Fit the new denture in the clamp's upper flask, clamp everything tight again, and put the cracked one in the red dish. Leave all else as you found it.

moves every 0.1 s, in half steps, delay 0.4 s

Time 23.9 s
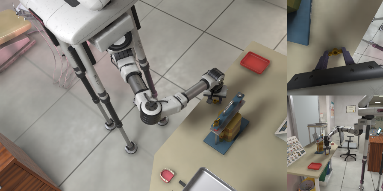C557 R527873465500600501402499521043e454796415

hold
R500490500
R500472500
R498440494500504500500
R493412488500510500500
R487398472500514500500
R480396463500514500500
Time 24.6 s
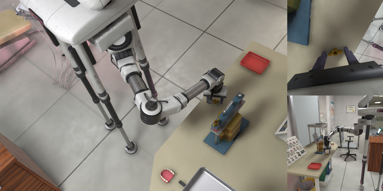C557 R527872465499600501402499521056e454795414

R477396452500516500500
R477400448500516500500
R476402441500516500500
R476406436501516502500
R476410431500516503500
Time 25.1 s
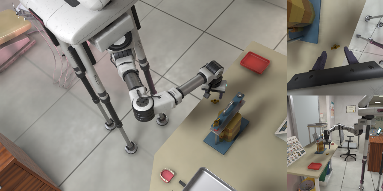C557 R524848459500600501405500530056e444781413

R477414428498516501500
R480416423498516501500
R483420419500514500500
R489428411500514500500
R496438404500516500500
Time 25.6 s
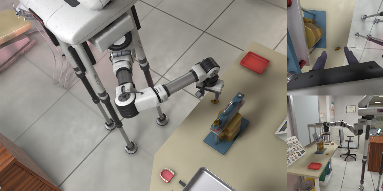C557 R518823443500600501410500544056e431770413

R510458401498516501500
R520478406498516501500
R527500428498516501500
R526512454497516500500
R519514476497512500500
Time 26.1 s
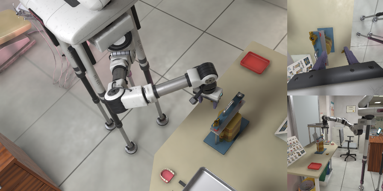C557 R515804420500600501417499556056e427764414

R510510490497508500500
R505506496
hold
hold
hold
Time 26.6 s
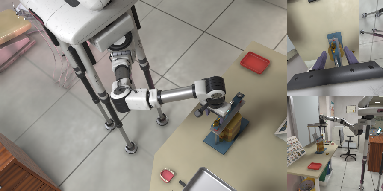C557 R521804406500600500425500566056e433765415

hold
R498512507
R498524514
R499538516
R499540516503500500500
R503528525
R508510534
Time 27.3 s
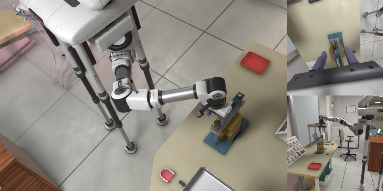C557 R521806406500600500426500567056e432766414

R498500538
R483498535
R471498524
R463498514500500500500
R459500495
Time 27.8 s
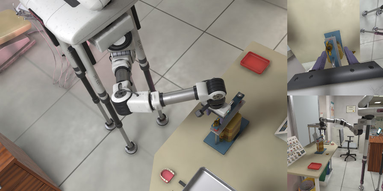C557 R521813413500600501426499567056e432768413

R458500476
R464500462
R475500456
R496500458
R514500462
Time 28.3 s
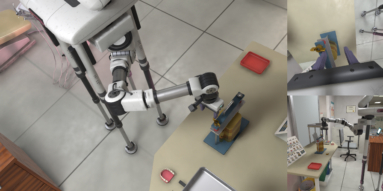C557 R513812416500600500425500567056e423768413

R529500472
R536500481
R541500502
R544500522
R537500537
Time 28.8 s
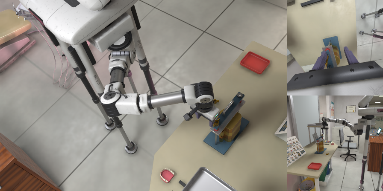C557 R511812406500600501425499567055e423769413

R528498544
R508498544
R487498537
R472500530
R465500520
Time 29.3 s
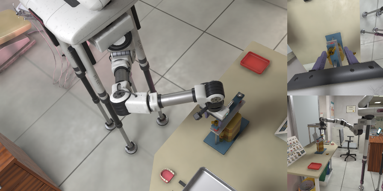C557 R521812410499600500426499567056e432768413

R460500500
R459498481
R462498466
R471500457
R488500457
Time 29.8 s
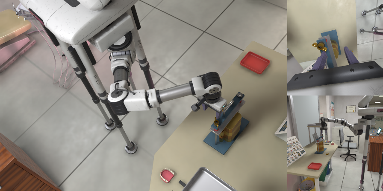C557 R516812417500600500426500567056e425767413

R508500460
R525500469
R533500478
R541500495
R542500514
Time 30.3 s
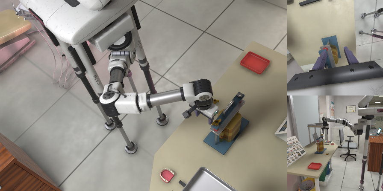C557 R510812408500600501425500567055e421769413

R538500532
R532500544
R516500545
R496500538
R476498532
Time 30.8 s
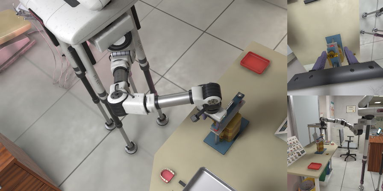C557 R518812407499600501426499567056e430769413

R466498525
R462498508
R459500488
R460500470
R465500456
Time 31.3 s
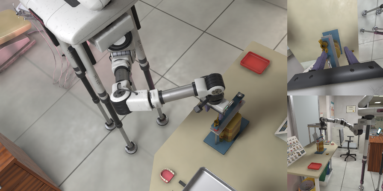C557 R519812417500600500426500567056e428767413

R481500454
R500500460
R521500467
R533500474
R539500489
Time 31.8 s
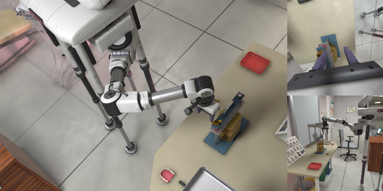C557 R509812411500600500425500567056e420768413

R540500508
R540500528
R538500542
R523500545
R502498540
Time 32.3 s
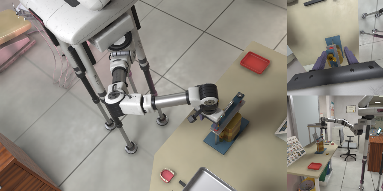C557 R516811405500600501426499567055e428769413

R480498534
R468498528
R462498516
R462498498
R459500475
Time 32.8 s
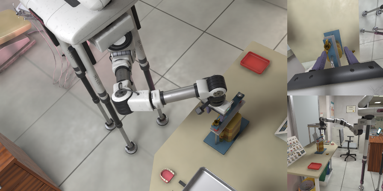C557 R521811414500600500426500567056e431768413

R462500458
R474500454
R494500458
R516502464
R530502470
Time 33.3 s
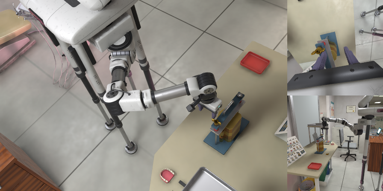C557 R511811414500600500425500566056e421768413

R537502483
R536502496
R531502495
R526504488
R522508496
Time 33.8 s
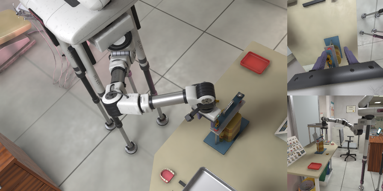C557 R513811405500600501426499567055e426769413

R521508512
R512504513
hold
hold
hold
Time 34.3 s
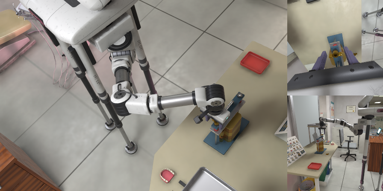C557 R520812404500600501426499567056e432770413

R500500500500500500474
hold
hold
hold
hold
hold
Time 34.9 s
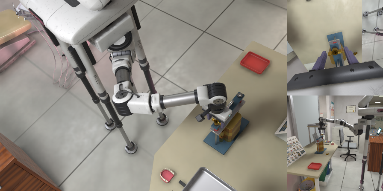C557 R521812405500600500426500567056e433770413

R501500502500476500500
R501500502500432500500
R501498502500400500500
R498498501500388500500
R498498501502388499500
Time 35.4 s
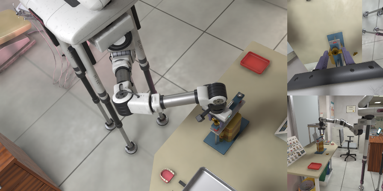C557 R522812405500600500422500562043e433770413

R500496503500388500500
R500496503500388500500e497492502
R498496501502388499500
R498494501501388502500
R498494501501386502500
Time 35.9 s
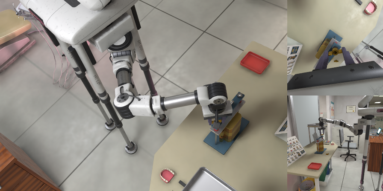C557 R522812405500600500404500472043e434774412

R498494501502410499500
R498496501500456500500
R500500500
hold
R500500500500500500500
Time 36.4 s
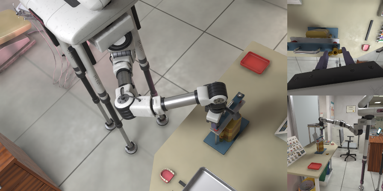C557 R522812405500600500468500405043e434775412

hold
R500498500
R500494500
R497488502500506500500
R492480503500518500500
R483482507500530500500
R471496514500536500500
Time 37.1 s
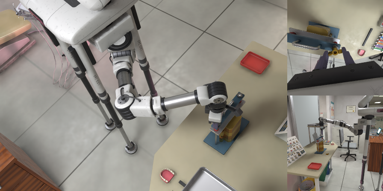C557 R522811405500600500473500404043e434775412

R458516521500538500500
R451536524500540500500
R445548526503540500500
R445556526503538500500e436514497
R445560523500538500500e440516499
